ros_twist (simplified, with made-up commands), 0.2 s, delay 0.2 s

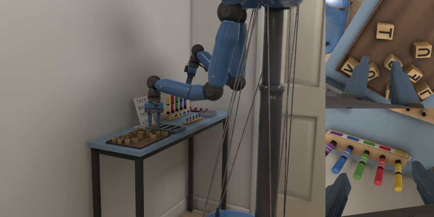R 372 -357 224, 29 -14 -95, -13 97 -18, 94. L 460 114 67, 0 -1 -100, 99 16 0, 33. Base. Camera -67 2035 531, 24 -95 -18, -97 -24 0

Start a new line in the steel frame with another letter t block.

right_twist: {linear: {x: 0.000, y: 0.000, z: 0.000}, angular: {x: 0.00, y: 0.00, z: 0.00}}
right_gripper: {position: 0.094}
left_twist: {linear: {x: -0.009, y: 0.047, z: -0.046}, angular: {x: 0.02, y: 0.01, z: 0.10}}
left_gripper: {position: 0.033}
cmd_vel: {linear: {x: 0.000, y: 0.000}, angular: {z: 0.00}}
